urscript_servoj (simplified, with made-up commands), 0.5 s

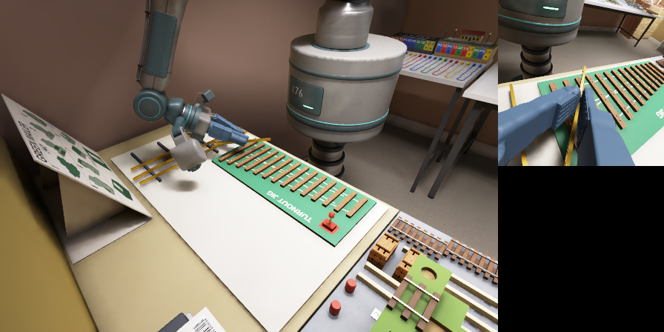R joints 7 71 87 19 82 8, 413 33 741, -77 41 -49, 47 88 0, 3. Torso joints 172. Base. Camera 744 575 1126, -43 -67 -60, -83 56 -2
servoj([0.1199, 1.2333, 1.5177, 0.3242, 1.4276, 0.1333])
rq_move(247)
set_torso([0.172])
set_base([0.000, 0.000, 0.0000])

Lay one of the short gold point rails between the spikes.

servoj([0.1010, 1.1724, 1.7527, 0.6944, 1.2304, 0.1389])
rq_move(255)
set_base([0.000, 0.000, -0.0001])
